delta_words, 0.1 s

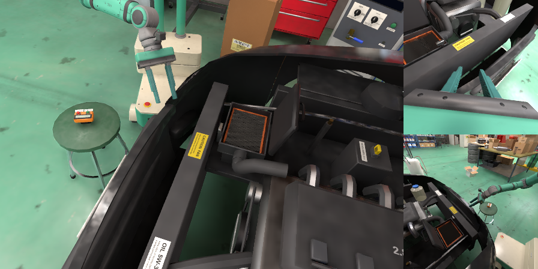R -70 640 679, 30 74 -61, -90 0 -44, 52. Camera 1379, 7 77 63, 100 -9 0

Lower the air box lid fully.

R right 49 up 19 near 16 ccw 2 close 5
